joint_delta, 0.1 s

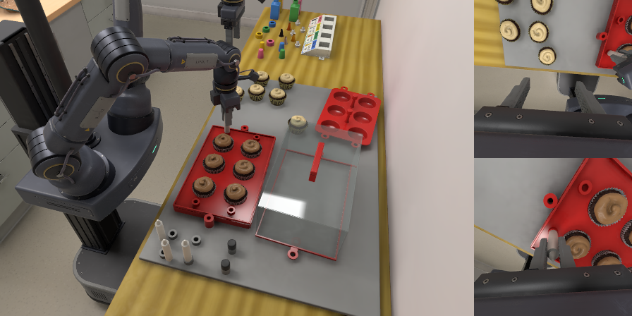R joints -39 52 11 78 -24 68 22, 416 137 96, 0 1 -100, 61 -80 0, 17. L joints -8 2 -12 90 -20 87 -3, 383 335 260, 0 0 -100, 0 -100 0, 75. Torso joints 510. Base. Camera 665 -670 800, -18 67 -72, 97 26 0

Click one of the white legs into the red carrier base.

R502500500501501501499517 B500500500
